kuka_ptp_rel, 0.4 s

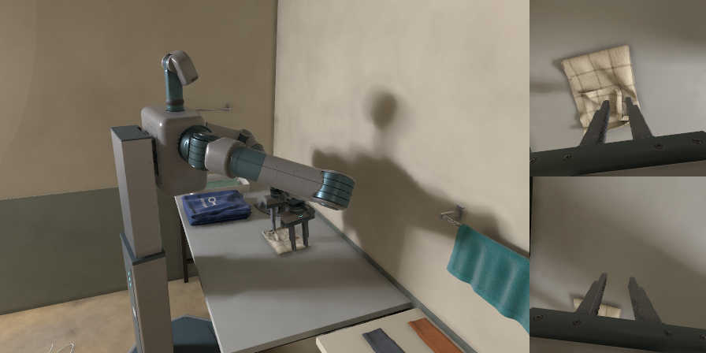R joints 81 60 -115 132 -125 69 -3, 438 -300 132, 14 -1 -99, -99 10 -14, 44. L joints 73 9 -105 99 66 -76 -6, 498 -50 82, 6 0 -100, -98 21 -5, 33. Torso joints 834. Base. Camera -331 -1260 900, 49 79 -36, 85 -52 2

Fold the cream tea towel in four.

L: PTP_REL {A1 -2.08, A2 0.32, A3 -1.20, A4 -3.50, A5 0.56, A6 2.64, A7 -6.80}
